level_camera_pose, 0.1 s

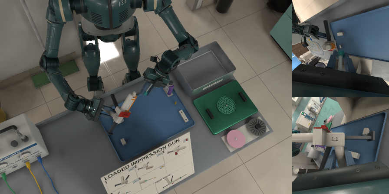R -67 1357 502, 89 46 -8, -35 54 -76, 26. L 84 1236 570, -44 81 -39, 89 46 -5, 23. Base. Camera 1471, 6 91 40, 100 -7 0
R483839375589546492465554424026 L521809392456581461589546495023 B500500500

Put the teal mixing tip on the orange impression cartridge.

R483840376588547494462563432000 L517801391450574455580560509000
